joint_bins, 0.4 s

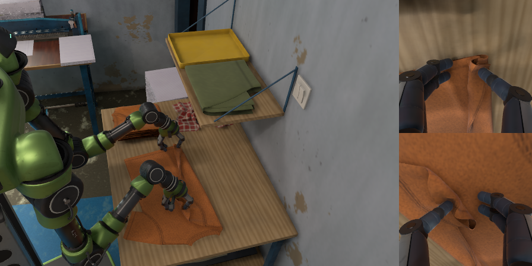R joints -18 -3 121 147 86 46, 488 -159 870, 11 -2 -99, -82 56 -10, 39, tips 0 -29 146, 12 27 147, -12 27 147. L joints -5 14 100 13 -69 161, 624 144 865, 11 -2 -99, 91 -40 11, 41, tips 0 29 146, 12 -28 146, -12 -31 146. Torso joints 588. Base. Camera 78 -849 2057, 41 59 -70, 85 -52 6

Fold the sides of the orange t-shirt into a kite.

128 128 129 128 128 128 81 128 128 128 128 128 128 128 128 128 128 127 129 128 128 128 82 128 128 128 128 128 128 128 129 128 128 128 128 128
